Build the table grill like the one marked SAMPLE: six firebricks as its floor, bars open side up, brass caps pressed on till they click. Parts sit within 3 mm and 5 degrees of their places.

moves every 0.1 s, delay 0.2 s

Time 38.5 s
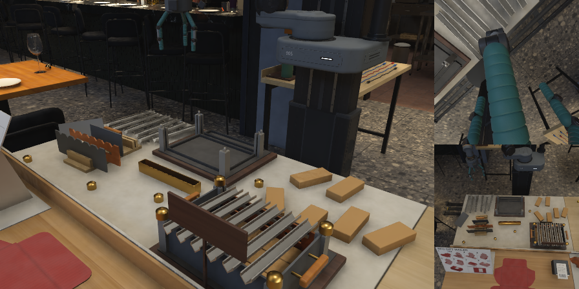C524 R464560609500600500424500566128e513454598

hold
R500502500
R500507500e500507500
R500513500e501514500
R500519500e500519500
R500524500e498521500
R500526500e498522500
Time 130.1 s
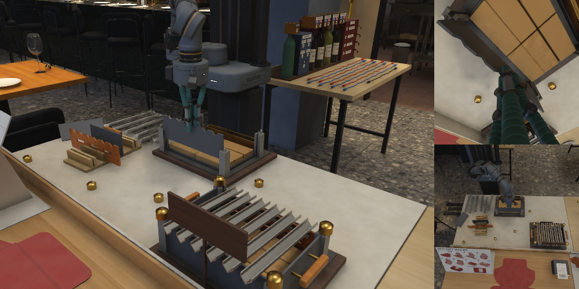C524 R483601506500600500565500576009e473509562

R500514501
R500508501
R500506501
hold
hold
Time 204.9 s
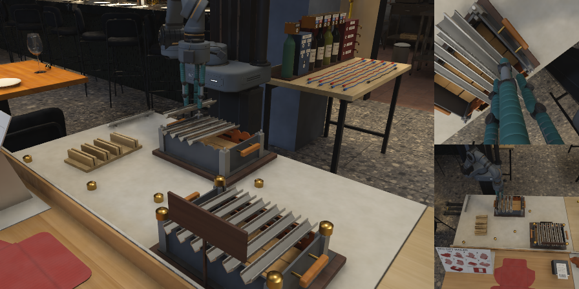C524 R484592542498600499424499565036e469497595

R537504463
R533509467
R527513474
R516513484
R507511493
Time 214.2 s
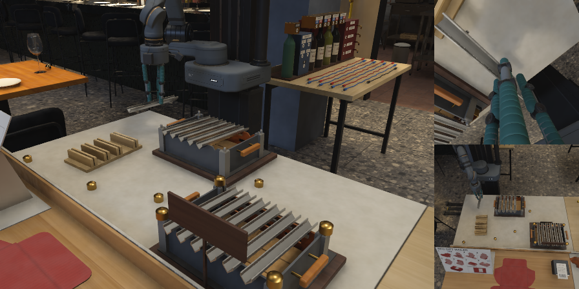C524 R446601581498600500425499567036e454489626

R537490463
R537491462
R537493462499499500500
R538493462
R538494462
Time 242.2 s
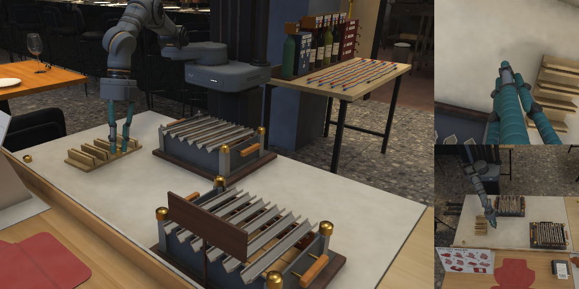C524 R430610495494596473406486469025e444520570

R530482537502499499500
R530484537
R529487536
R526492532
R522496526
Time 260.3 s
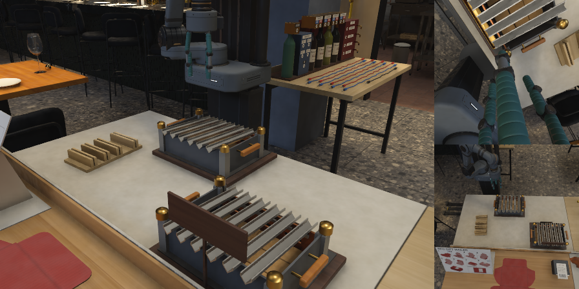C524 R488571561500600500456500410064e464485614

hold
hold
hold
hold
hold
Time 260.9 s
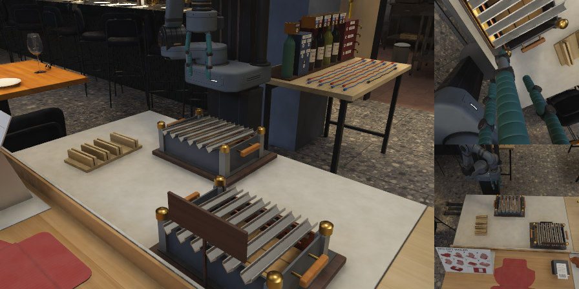C524 R488571561500600500456500410064e465485614

done
